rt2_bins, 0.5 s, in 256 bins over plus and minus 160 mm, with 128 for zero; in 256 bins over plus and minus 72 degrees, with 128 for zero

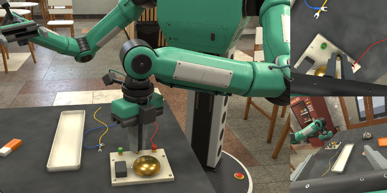R 581 -385 213, 46 89 -7, 88 -46 -13, 110. L 679 79 31, 0 -1 -100, -93 37 0, 11. Camera 1165 377 396, -80 -46 -39, -50 87 1

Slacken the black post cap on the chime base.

0 128 128 128 128 128 128 0 128 128 128 128 128 234 255
